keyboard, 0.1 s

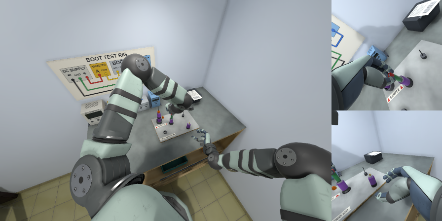R 182 592 347, -60 51 62, 72 0 69, 40, tips 13 13 105, 20 66 105, 5 65 105, -8 34 56. L 39 549 477, 2 100 5, 34 4 -94, 6, tips 13 -28 104, 21 -47 106, 5 -47 105, -9 -37 47. Base. Head 39 47. Camera 668, 0 74 68, 100 0 0

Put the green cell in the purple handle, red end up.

L> f2 x6
